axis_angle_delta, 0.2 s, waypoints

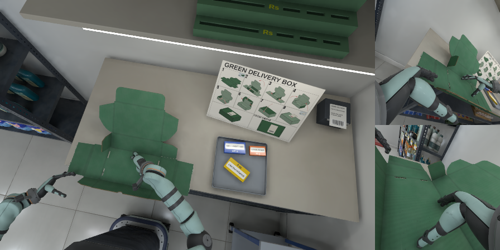R 499 -27 865, -15 25 -96, 77 63 5, 81, tips 13 -10 103, 18 89 104, 3 90 105. L 366 228 909, 13 -98 -14, -91 -18 37, 81, tips 13 11 103, 18 -89 104, 3 -90 105. Base. Camera 384 -277 1861, 34 6 -94, 19 -98 1

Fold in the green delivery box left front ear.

right position: -0.1 0.0 -0.4; rotation: -0.55 0.83 0.03 1.1; thumb: -0.1 0.1 0.0; index: 0.0 0.0 0.0; middle: -0.1 -0.5 0.2
left position: -3.8 -1.2 -0.9; rotation: -0.71 0.44 0.55 0.5; thumb: 0.0 0.0 0.0; index: 0.0 0.1 0.0; middle: 0.1 0.0 0.0
base: 0.0 0.0 0.0
